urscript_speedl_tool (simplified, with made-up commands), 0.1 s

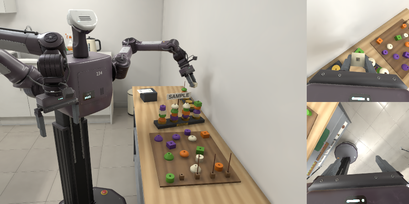R -301 384 684, 0 100 0, -62 0 -78, 110. L 276 455 1414, 47 82 -34, -58 0 -81, 37. Base. Camera 702, 1 38 92, 100 -3 0

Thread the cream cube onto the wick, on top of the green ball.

right: speedl(in_tool([0.000, 0.000, 0.000, 0.00, 0.00, 0.00]), a=5)
right: rq_move(0)
left: speedl(in_tool([-0.100, -0.185, -0.119, 0.24, 0.00, -0.38]), a=5)
left: rq_move(191)
set_base([0.000, 0.000, 0.00])
